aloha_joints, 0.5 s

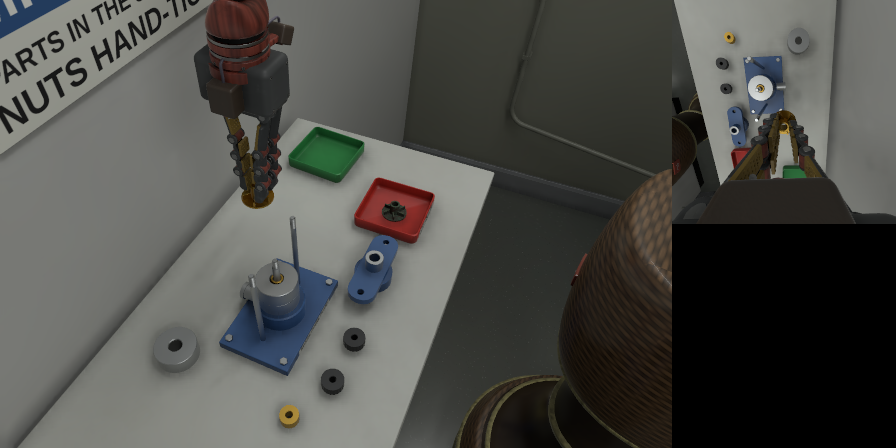R joints -30 23 24 74 0 58 -70, 605 335 211, 2 1 -100, 98 18 2, 15. Torso joints 261. Camera 230 692 670, 39 -56 -73, -82 -57 0
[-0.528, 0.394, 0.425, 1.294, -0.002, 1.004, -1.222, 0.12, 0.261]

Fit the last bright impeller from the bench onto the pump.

[-0.632, 0.358, 0.477, 1.371, 0.004, 0.919, -1.121, 0.08, 0.261]
